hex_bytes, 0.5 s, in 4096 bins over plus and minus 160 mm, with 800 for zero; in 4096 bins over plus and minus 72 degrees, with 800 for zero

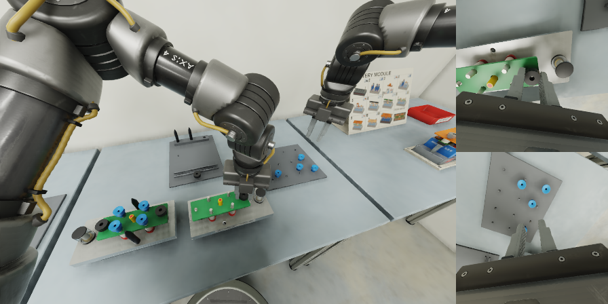R 290 308 411, 0 100 0, 77 0 -64, 24. L 45 392 238, 0 100 0, 99 0 -11, 25. Base. Head 1 43. Camera 1352, 0 68 73, 100 0 0

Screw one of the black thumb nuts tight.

800800800800800800C947F580B8038027FFE6CFEE800800800800800
